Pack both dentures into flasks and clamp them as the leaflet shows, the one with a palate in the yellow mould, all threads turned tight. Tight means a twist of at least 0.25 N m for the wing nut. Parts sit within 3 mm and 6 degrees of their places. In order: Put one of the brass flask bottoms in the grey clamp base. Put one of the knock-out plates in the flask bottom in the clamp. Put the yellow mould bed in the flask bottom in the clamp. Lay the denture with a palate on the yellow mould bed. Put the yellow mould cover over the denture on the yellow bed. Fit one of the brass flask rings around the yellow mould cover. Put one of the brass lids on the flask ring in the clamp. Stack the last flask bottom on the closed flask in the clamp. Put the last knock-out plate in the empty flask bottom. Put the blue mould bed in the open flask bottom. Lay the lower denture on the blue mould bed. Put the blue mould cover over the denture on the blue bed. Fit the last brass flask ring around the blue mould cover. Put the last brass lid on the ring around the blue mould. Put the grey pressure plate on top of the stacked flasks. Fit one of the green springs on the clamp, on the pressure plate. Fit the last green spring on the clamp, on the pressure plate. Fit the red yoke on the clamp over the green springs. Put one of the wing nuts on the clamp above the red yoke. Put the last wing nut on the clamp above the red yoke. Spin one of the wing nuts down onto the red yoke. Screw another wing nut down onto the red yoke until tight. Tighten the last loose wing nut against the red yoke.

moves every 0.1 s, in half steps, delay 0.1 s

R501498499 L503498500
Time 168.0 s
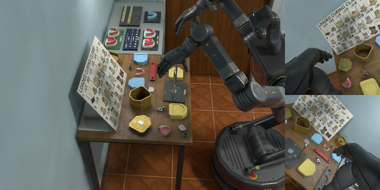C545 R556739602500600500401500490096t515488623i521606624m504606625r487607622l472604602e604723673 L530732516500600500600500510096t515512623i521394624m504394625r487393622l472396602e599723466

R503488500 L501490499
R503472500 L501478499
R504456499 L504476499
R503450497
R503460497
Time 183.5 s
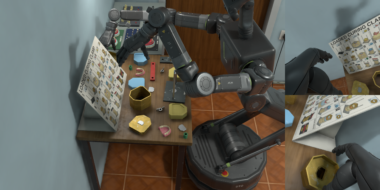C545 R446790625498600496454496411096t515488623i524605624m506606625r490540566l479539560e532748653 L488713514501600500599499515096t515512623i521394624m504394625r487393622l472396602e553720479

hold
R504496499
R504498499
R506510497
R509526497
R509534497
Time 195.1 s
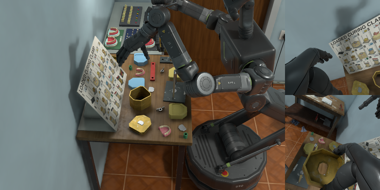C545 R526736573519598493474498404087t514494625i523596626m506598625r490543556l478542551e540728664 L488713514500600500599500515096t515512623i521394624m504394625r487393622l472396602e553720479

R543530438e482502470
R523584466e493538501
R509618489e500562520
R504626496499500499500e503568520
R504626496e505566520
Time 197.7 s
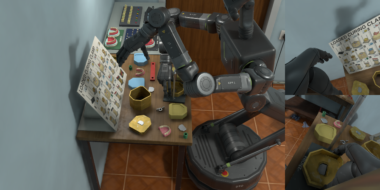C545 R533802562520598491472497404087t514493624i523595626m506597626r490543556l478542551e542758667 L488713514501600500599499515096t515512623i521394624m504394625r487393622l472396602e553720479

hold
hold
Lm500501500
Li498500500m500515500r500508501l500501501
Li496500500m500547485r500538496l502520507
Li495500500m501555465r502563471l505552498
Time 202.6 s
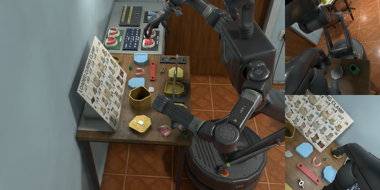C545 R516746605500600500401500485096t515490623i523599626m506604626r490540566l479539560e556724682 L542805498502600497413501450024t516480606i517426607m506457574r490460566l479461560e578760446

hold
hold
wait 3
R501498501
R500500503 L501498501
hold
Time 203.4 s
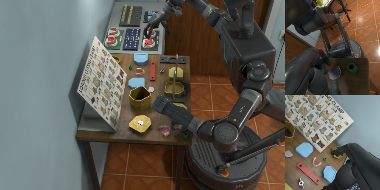C545 R516746605500600500401500485096t515490623i523599626m506604626r490540566l479539560e556724682 L542806498502600497413500451024t516480606i517426607m506457574r490460566l479461560e578760446

hold
hold
L503514500499500501500
L506526500
L507522502
L503508500
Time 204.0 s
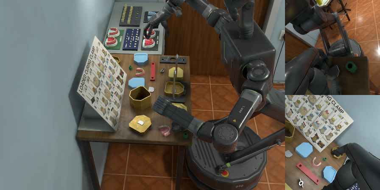C545 R516746605500600500401500485096t515490623i523599626m506604626r490540566l479539560e557724682 L543809498502600497413500451024t516480606i517426607m506457574r490460566l479461560e579762446

hold
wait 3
L503502500
L503504500501498501500
L503506500
L501504499i500500501
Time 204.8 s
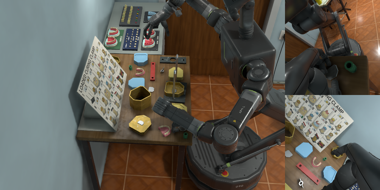C545 R516746605500600500401500485096t515490623i523599626m506604626r490540566l479539560e557724682 L543810498501600497413500450023t516480606i517426607m506457574r490460566l479461560e579762446

L501498499
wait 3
Li499500501
hold
Lt500498500i500502501
L500500500t501492500i501507500
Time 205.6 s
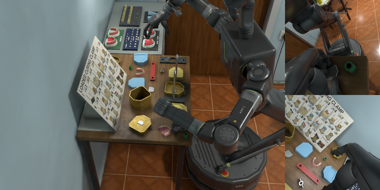C545 R516746605500600500401500485096t515490623i523600626m506604626r490540566l479539560e557724682 L543810498501600497413500450023t516480606i516426608m506457574r490460566l479461560e579762445

Lt501488500i501512500
Li502512500
Lt500498500i500501500
Lt500501498i501503498m500500499r500500499l500500499
Lt500497497i501505496m500500497r500500497l500500497
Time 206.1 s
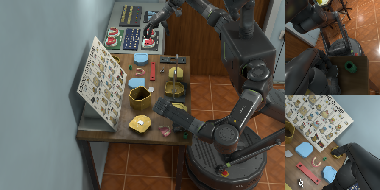C545 R516746605500600500401500485096t515490623i523600626m506604626r490540566l479539560e557724682 L543810498501600497413500450015t517474607i517432608m506457574r490460566l479461560e579762446

L503498500t500496497i501507497
L503498500m500500497r500500497l501500497
Lt500493498i501509498m500500497r500500497l501499497
Lm500500497
L500500500m500500497r500500497l500500498
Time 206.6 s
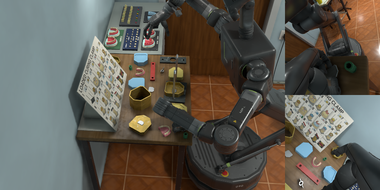C545 R516746605500600500401500485096t515490623i523600626m506604626r490540566l479539560e557724682 L543810498501600497413500450014t517475607i517433608m506457569r490460561l479460555e579762445

L500502500m500500497r500500497l500500498
hold
Lm500500497r500499498l500499498
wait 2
L501496499m500499498r499499499l500499499
L500490500
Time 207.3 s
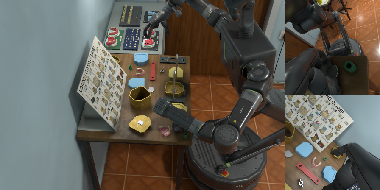C545 R516746605500600500401500485096t515490623i523600626m506604626r490540566l479539560e556724682 L543810498501600497413500450015t517475607i517433608m506457565r490459558l479459552e579762446

L500478500
L497464503500498500500m500499499r500499499
L479450504500482500500
L455446505500464500500
L426460508500446500500
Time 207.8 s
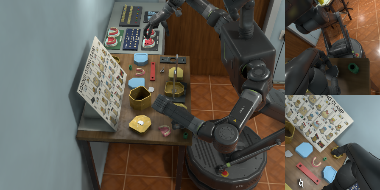C545 R516746605500600500401500485096t515490623i523600626m506604626r490540566l479539560e557724682 L540803499501600497418500443015t517475607i517433608m506455562r490458556l478459551e577759446

L407480510500434500500
L398494513500426500500e473494521
L398498513501424501500e474494519
L399498511501426501500e476496521
L399500511501426501500e476498521
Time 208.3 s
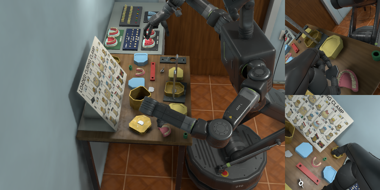C545 R516746605500600500401500485096t515490623i523600626m506604626r490540566l479539560e557724682 L516799502504600499463500407015t517475607i517433608m506455562r490458556l478459551e571758451

L404500510500430503500
L414504509499436501500
L435508508500452503500
L459514507500468503500
L482512501500484503500
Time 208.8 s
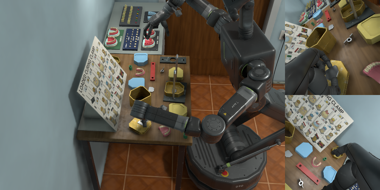C545 R516746605500600500401500485096t515490623i523600626m506604626r490540566l479539560e557724682 L495801504504600501514500401015t517475607i517433608m506455562r490458556l478459551e566758456

L494504500
hold
hold
hold
L501502501503500500500
L501506501506502500500
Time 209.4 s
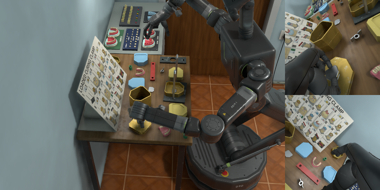C545 R516746605500600500401500485096t515490623i523600626m506604626r490540566l479539560e557724682 L493802504503600501518501402015t517475607i517433608m506455562r490458556l478459551e566759456

L501508501
L501506501
L501504501
L503502500
L501502499
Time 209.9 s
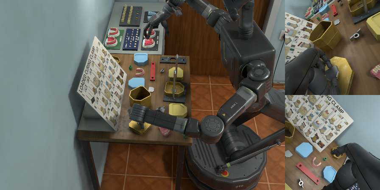C545 R516746605500600500401500485096t515490623i523601626m506604626r490540566l479539560e557724682 L493804504503600504517503402015t517475607i517433608m506455562r490458556l478459551e566760456

hold
L501498499
hold
hold
L503498500
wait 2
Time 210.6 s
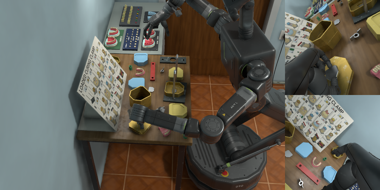C545 R516746605500600500401500485096t515490623i523601626m506604626r490540566l479539560e556724682 L493804504503600503517503402015t517474607i517433609m506455562r490458556l478459551e566760456

Lt501493498i502508496r500499499
Lt501497499i501504498
Lt500501500i499500500r500501500
Li499499500r500501500
Lt499502500i499498500
Lt500503500i500498500
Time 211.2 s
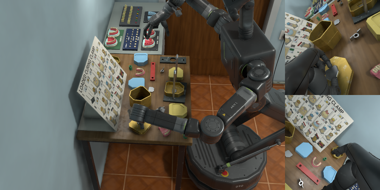C545 R516746605500600500401500485096t515490623i523601626m506604626r490540566l479539560e556724682 L493804504503600503517503402017t517476607i517432609m506455562r490458556l478459551e566760456

Lt499504501i499496500
Lt500504500i500495500m500501505r500500503l501502502
Lt500501499i500497499m500501506r500501503l501502505
Lt500500499m500500506r500501507l500502505
Lm500500506r500500504
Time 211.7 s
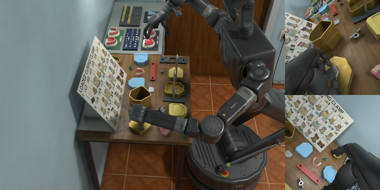C545 R516746605500600500401500485096t515490623i524601626m506604626r490540566l479539560e557724682 L493804504503600504517503402023t517479606i517427608m506456568r490459560l479461555e566760456

L503482500m500500505r500500503l500500502
L503458500m500501504r500500502l501500502
L501434501
L503426500m500500501r500500502l500500502
L503440500m500500501r500500502
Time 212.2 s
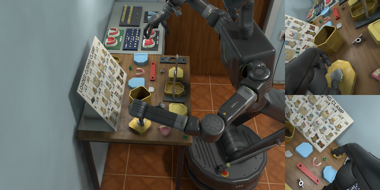C545 R516746605500600500401500485096t515490623i524602626m506604626r490540566l479539560e557724682 L493793504503600504517503402022t516479606i517427608m506457574r490459564l479461558e565756456

L503470500
hold
hold
L501498499
Lt501502505i500496507m500500505
Lt502511514i501485515m499497523
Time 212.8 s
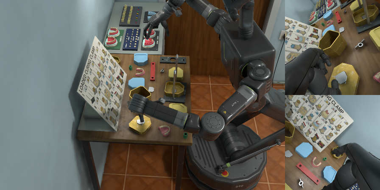C545 R516746605500600500401500485096t515490623i524602626m506604626r490540566l479539560e557724682 L493790504503600504517503402023t516479606i517427608m506457575r490459566l478461559e565754456

Lt500523517i503474516m498468545
Lt499528511i504476509m500442543
Lt499520503i506484501m501448526
Lt498510499m502466505
Lt498504499m501486499
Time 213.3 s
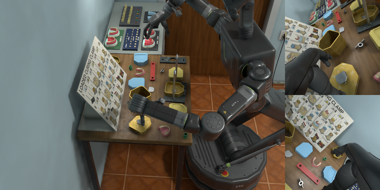C545 R516746605500600500401500485096t515490623i524602626m506604626r490540566l479539560e557724682 L493790504503600504517503402094t517509624i522396625m506403626r490459566l478461559e565754456

hold
hold
L501496499500498500500
L500494497
L500492497
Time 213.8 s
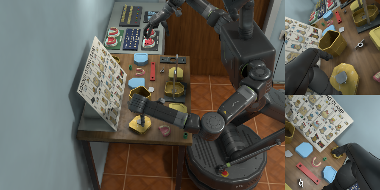C545 R516746605500600500401500485096t515490623i524602626m506604626r490540566l479539560e557724682 L493790504503600504518503402096t515512623i523398626m506394625r490459566l478461559e565754456

L501492499t500494502i501499500m500503501
L501492499t500488501i501505500m500508500
L501492499t500485501i500510500m500513500
L503494500499500501500t500489500i500510500m500512500
L503498500497500503500t500490499i500509499m500512500
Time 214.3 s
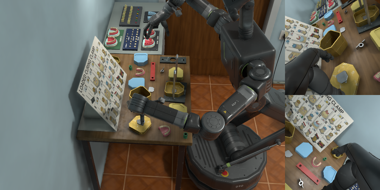C545 R516746605500600500401500485096t515490623i524602626m506604626r490540566l479539560e557724682 L493788504503600504518503402078t515498625i523406626m506404625r490459566l478461559e565754456

L503502500497500506500t500488500i500510500m500512500
L503504500t500486500i500511500m500512500
L503506500497502503500t500495500i500512500m500512500
L501508499497502503500t500497500i500505500m500505500
L501508501t500498500i500505500m500504500
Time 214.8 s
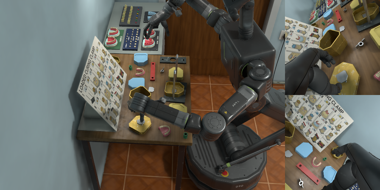C545 R516746605500600500401500485096t515490623i524602626m506604626r490540566l479539560e557724682 L493789504500600501517501402047t515484624i524422626m506422625r490459566l478461559e566754455

L503508500500500503500m500502500
L503506500500500503500t500499500
L503506500t501494499i500504499m500504499r500500499l501500499
L501506501499500501500t500499500i500500499m500501500r500501501l501500501
L503506500i500499500
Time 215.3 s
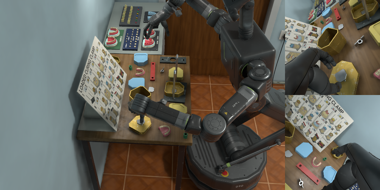C545 R516746605500600500401500485096t515490623i524602626m506604626r490540566l479539560e557724682 L493792504498600501517501402038t515480624i523427625m506426625r490459565l479461559e566756455

L503504500499500501500r500500501l500500501
L501504499m500499500
L501504499499500501500
L503504500
L503502500
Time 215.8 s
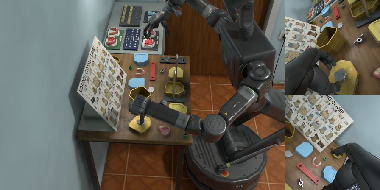C545 R516746605500600500401500485096t515490623i524602626m506604626r490540566l479539560e557724682 L493793504497600499517500402041t515481624i524425625m506425625r490460566l479461560e567756454

L501502501
L501502501e501496499
L503502500
L501500499500500503500
hold
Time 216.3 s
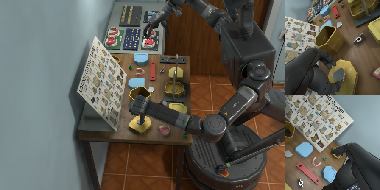C545 R516746605500600500401500485096t515490623i524602626m506604626r490540566l479539560e556725682 L493795504497600499517500402041t515481624i524425625m506425625r490460566l479461560e567756454

hold
hold
L503520500
L503538500t500497500i500503500m500502500
L503534500t500491500i500508500m500508500
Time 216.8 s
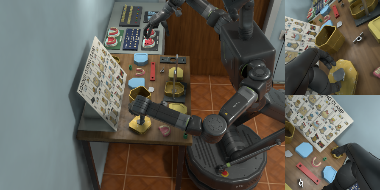C545 R516746605500600500401500485096t515490623i524602626m506604626r490540566l479539560e556725682 L493797504496600499517500402041t515481624i524425625m506425625r490460566l479461560e568758454

L501510501500502500500t500488500i500512500m500512500
Lt500489500i500512500m500512500
Lt500497499i500501499m500500499r500500499
Lt501492497i499500498m500500498r500500497l500500498
Lt502487496i499501498m500502497l501500497
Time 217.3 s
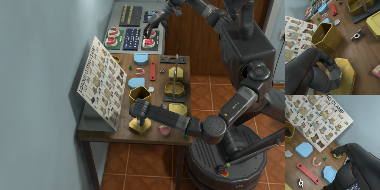C545 R516746605500600500401500485096t515490623i524602626m506604626r490540566l479539560e556725682 L493800504496600499516500401028t515475625i524433626m506432626r490460566l479461560e567758454

Lt501489497i499503499r500500497
Lt501490498i499506500m500506499r500500497l501499497
Li500506499r500500497
Lr500500497l500500498
Lr500500497l500500498
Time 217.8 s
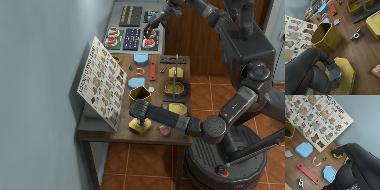C545 R516746605500600500401500485096t515490623i524602626m506604626r490540566l479539560e556725682 L493800504497600499516500401027t515474624i524432625m507432625r490460561l479460555e567759454

L503498500
L503494500r500499497l500499498
L504484501500498500500
L504468504500496500500
L514450517500490500500r499499499l500499499
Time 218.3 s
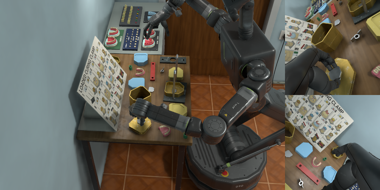C545 R516746605500600500401500485096t515490623i524602626m506604626r490540566l479539560e556725682 L493798505497600499518500402027t515474624i524432625m507432625r491459557l479460552e568758454

L528436534500480500500
L543424553501468501500e523464472
L553416566501458501500i499504499r500499499l500499499
L560410573500454500500
L561410577500452500500
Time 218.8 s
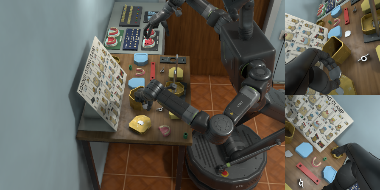C545 R516746605500600500401500485096t515490623i524602626m506604626r490540566l479539560e557724682 L504779518497600498544500410027t515474624i524432625m507432625r490458556l478458551e572749448

L561410577501452499500
L563410579503452500500
L563410579501452499500
L561412577501452499500
L561410577501450499500
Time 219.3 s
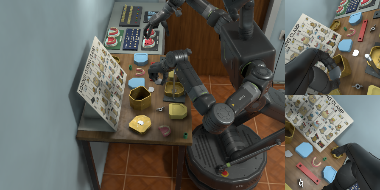C545 R516746605500600500401500485096t515490623i524602626m506604626r490540566l479539560e556725682 L519757537497600497576500435027t515474624i524432625m507432625r490458556l478458551e567733453

L561412577500450500500e467400569
L564436580500450500500
L565480581500448500500
L558536571501454499500
L542582551500466500500
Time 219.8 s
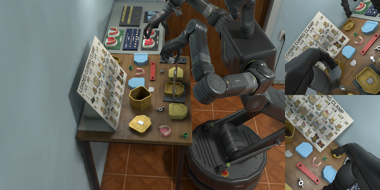C545 R516746606500600500401500485096t515490623i524602626m506604626r490540566l479539560e557724682 L534748557498600496596500473027t515474624i524432625m507432625r490458556l478458551e559714473

L526614530500480500500e465530545
L514624514503488500500e471548528
L510626507503494500500e473562518
L508624506e476566515
L508624503500498500500e477570514
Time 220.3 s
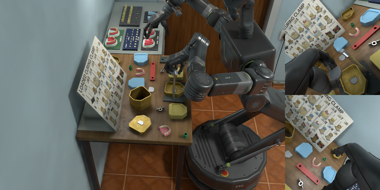C545 R516746605500600500401500485096t515490623i524602626m506604626r490540566l479539560e556724682 L538779561499600496599501483027t515474624i524432625m507432625r490458556l478458551e551726481

L503610500500498500500e483564511
L501586499
L503564497
L503536497
hold
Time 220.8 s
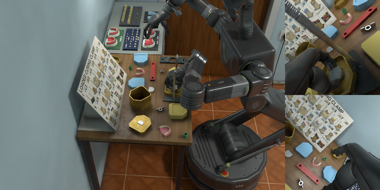C545 R516746605500600500401500485096t515490623i524602626m506604626r490540566l479539560e556725682 L538799562499600496599500484027t515474624i524432625m507432625r490458556l478458551e548738482

L501502499
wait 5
L503496497
hold
hold
hold
L501500499499500499500
L501504499496500499500m499506497r500499500
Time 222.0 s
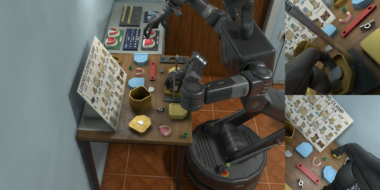C545 R516746605500600500401500485096t515490623i524602626m506604626r490540566l479539560e556725682 L538800561499600496599500484027t515474624i524432625m507432625r490458556l478458551e548738482

L501506499494502497500
L501506499
L501506499
L501506499
hold
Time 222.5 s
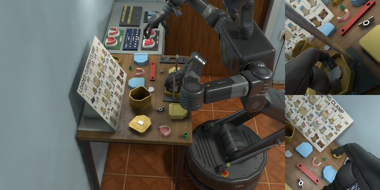C545 R516746605500600500401500485096t515490623i524602626m506604626r490540566l479539560e556725682 L538802561500600493599499483026t515474624i523433625m506433624r490457556l478458551e548739483

L501498499
Lt501488497i500503500m500504499
hold
hold
hold
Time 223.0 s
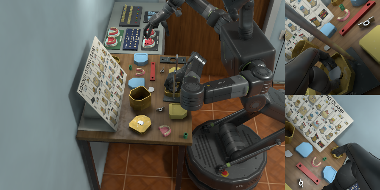C545 R516746605500600500401500485096t515490623i524602626m506604626r490540566l479539560e556725682 L538801561500600493599498483026t515474624i524432625m506432625r490457556l478458551e548739483

hold
Lt500494499i500502500m500503499
Lt500499500i500501500m500501500
Lt500501500i500499500m500499500
Lt500501500i500498500m500498500
Lt500501500i500497500m500497500
